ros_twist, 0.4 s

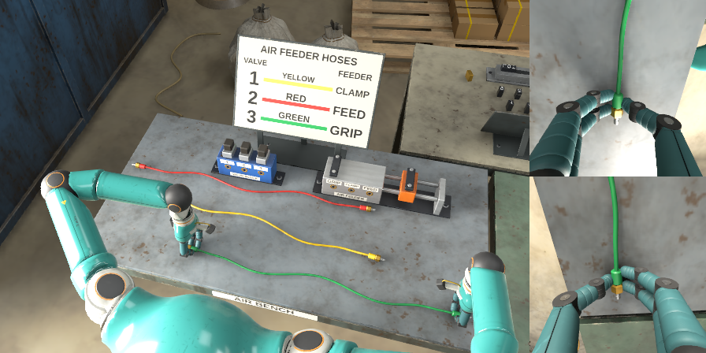R 390 -556 17, 0 0 -100, 100 4 0, 8, tips 0 -14 144, 12 11 145, -12 12 146. L 370 184 17, 0 -1 -100, -100 -4 1, 8, tips 0 12 144, 12 -12 146, -12 -14 146. Base. Camera -278 -295 1246, 60 23 -77, 31 -95 -4

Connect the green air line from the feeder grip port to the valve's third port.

right_twist: {linear: {x: 0.044, y: 0.048, z: 0.112}, angular: {x: 0.00, y: 0.00, z: 0.39}}
right_gripper: {position: 0.000}
right_thumb: {thumb_x: 0.000, thumb_y: 0.000, thumb_z: 0.000}
right_index: {index_x: 0.000, index_y: 0.000, index_z: 0.000}
right_middle: {middle_x: 0.000, middle_y: 0.000, middle_z: 0.000}
left_twist: {linear: {x: 0.035, y: -0.011, z: 0.098}, angular: {x: 0.00, y: 0.00, z: -0.33}}
left_gripper: {position: 0.000}
left_thumb: {thumb_x: 0.000, thumb_y: 0.000, thumb_z: 0.000}
left_index: {index_x: 0.000, index_y: 0.000, index_z: 0.000}
left_middle: {middle_x: 0.000, middle_y: 0.000, middle_z: 0.000}
cmd_vel: {linear: {x: 0.000, y: 0.000}, angular: {z: 0.000}}
